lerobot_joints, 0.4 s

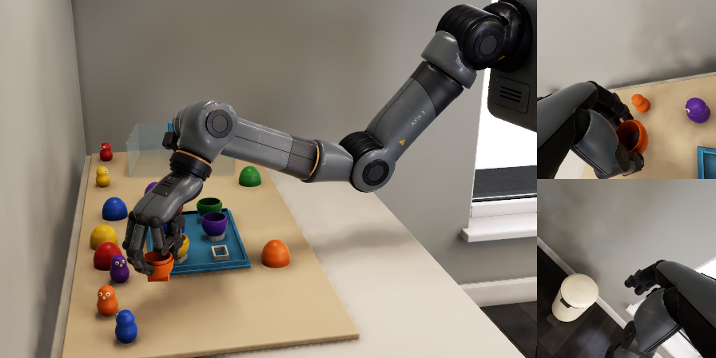R joints 3 0 -18 144 -11 -111 12, 428 -183 991, 0 0 -100, 100 0 0, 96, tips 17 -13 122, 29 106 123, 6 107 125, -18 107 121. L joints 8 34 92 80 -25 -79 23, -2 823 904, -1 0 -100, 47 -88 -1, 41, tips 16 -17 123, 26 -76 125, 6 -74 124, -13 -41 59. Torso joints 651. Base. Camera -968 1015 1386, 88 -34 -34, -36 -93 -1
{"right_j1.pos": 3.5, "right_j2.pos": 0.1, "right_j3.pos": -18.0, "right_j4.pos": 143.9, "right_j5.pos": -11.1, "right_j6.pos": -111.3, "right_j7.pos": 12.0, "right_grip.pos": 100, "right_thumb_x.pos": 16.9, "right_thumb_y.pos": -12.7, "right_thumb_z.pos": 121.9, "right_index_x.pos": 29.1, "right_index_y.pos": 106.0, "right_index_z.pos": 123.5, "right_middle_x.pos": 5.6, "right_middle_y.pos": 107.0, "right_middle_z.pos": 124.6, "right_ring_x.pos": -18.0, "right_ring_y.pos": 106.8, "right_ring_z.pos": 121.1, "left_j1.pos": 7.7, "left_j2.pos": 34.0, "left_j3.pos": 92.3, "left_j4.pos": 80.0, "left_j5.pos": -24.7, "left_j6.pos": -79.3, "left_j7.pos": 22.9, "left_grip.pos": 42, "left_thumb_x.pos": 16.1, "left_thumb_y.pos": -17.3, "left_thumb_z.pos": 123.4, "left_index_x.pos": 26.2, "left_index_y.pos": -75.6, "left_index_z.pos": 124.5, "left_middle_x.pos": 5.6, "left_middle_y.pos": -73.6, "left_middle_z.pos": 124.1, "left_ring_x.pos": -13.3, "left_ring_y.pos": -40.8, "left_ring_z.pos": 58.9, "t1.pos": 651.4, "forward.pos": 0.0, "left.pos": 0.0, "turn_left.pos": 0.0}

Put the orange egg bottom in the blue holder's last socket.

{"right_j1.pos": 3.5, "right_j2.pos": 0.1, "right_j3.pos": -18.0, "right_j4.pos": 143.9, "right_j5.pos": -11.1, "right_j6.pos": -111.3, "right_j7.pos": 12.0, "right_grip.pos": 100, "right_thumb_x.pos": 16.8, "right_thumb_y.pos": -12.7, "right_thumb_z.pos": 121.9, "right_index_x.pos": 29.1, "right_index_y.pos": 105.9, "right_index_z.pos": 123.5, "right_middle_x.pos": 5.6, "right_middle_y.pos": 107.0, "right_middle_z.pos": 124.6, "right_ring_x.pos": -18.0, "right_ring_y.pos": 106.8, "right_ring_z.pos": 121.1, "left_j1.pos": 7.4, "left_j2.pos": 29.8, "left_j3.pos": 92.7, "left_j4.pos": 91.1, "left_j5.pos": -13.7, "left_j6.pos": -83.6, "left_j7.pos": 5.3, "left_grip.pos": 27, "left_thumb_x.pos": 18.5, "left_thumb_y.pos": -42.8, "left_thumb_z.pos": 117.5, "left_index_x.pos": 25.2, "left_index_y.pos": -61.0, "left_index_z.pos": 121.5, "left_middle_x.pos": 5.6, "left_middle_y.pos": -61.1, "left_middle_z.pos": 120.2, "left_ring_x.pos": -13.3, "left_ring_y.pos": -42.0, "left_ring_z.pos": 56.4, "t1.pos": 651.4, "forward.pos": 0.0, "left.pos": 0.0, "turn_left.pos": 0.0}
